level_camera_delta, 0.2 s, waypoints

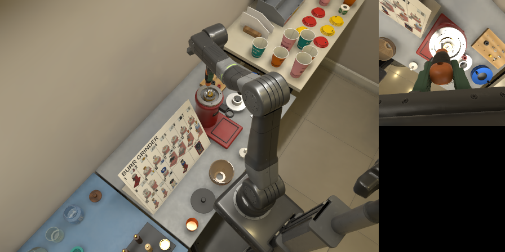R 120 1019 799, 0 100 0, -8 0 100, 31. Base. Camera 1450, 3 88 47, 100 -3 0

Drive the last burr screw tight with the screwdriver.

R500502501500561500469 B500500500
